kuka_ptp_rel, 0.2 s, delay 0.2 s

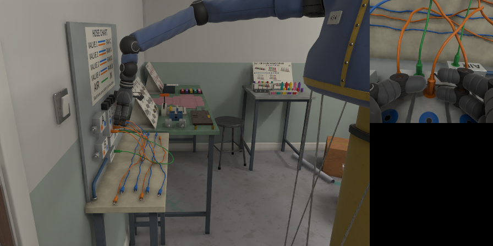R joints 87 54 -108 85 -61 -8 40, 863 -521 176, 19 -4 -98, 18 98 -1, 14, tips 0 -19 158, 15 18 160, -15 17 160. Torso joints 917. Base. Camera 870 772 606, -22 -92 -32, -97 23 1

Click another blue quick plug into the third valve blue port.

PTP_REL {A1 0.52, A2 0.53, A3 0.21, A4 1.37, A5 -0.58, A6 -0.14, A7 -0.33}
